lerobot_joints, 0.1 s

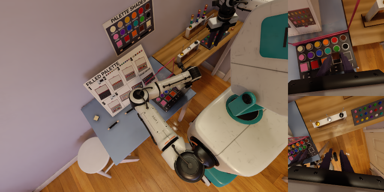R joints 119 67 -98 108 -73 105 -114, 400 -340 232, 0 0 -100, -41 -91 0, 30. L joints 87 -1 -98 102 66 -87 105, 398 -76 43, 34 0 -94, 0 -100 0, 36. Torso joints 280. Base. Camera 115 289 857, 41 -16 -90, -60 -79 -13
{"right_j1.pos": 119.1, "right_j2.pos": 67.2, "right_j3.pos": -97.9, "right_j4.pos": 107.7, "right_j5.pos": -73.0, "right_j6.pos": 104.5, "right_j7.pos": -113.6, "right_grip.pos": 23, "left_j1.pos": 87.4, "left_j2.pos": -0.5, "left_j3.pos": -98.3, "left_j4.pos": 102.4, "left_j5.pos": 66.2, "left_j6.pos": -87.3, "left_j7.pos": 105.4, "left_grip.pos": 28, "t1.pos": 279.6, "forward.pos": 0.0, "left.pos": 0.0, "turn_left.pos": 0.0}

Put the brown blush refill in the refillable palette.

{"right_j1.pos": 119.1, "right_j2.pos": 67.3, "right_j3.pos": -97.9, "right_j4.pos": 107.7, "right_j5.pos": -73.1, "right_j6.pos": 104.5, "right_j7.pos": -113.6, "right_grip.pos": 23, "left_j1.pos": 87.6, "left_j2.pos": -0.8, "left_j3.pos": -99.3, "left_j4.pos": 104.6, "left_j5.pos": 63.8, "left_j6.pos": -87.7, "left_j7.pos": 107.4, "left_grip.pos": 28, "t1.pos": 279.7, "forward.pos": 0.0, "left.pos": 0.0, "turn_left.pos": 0.0}
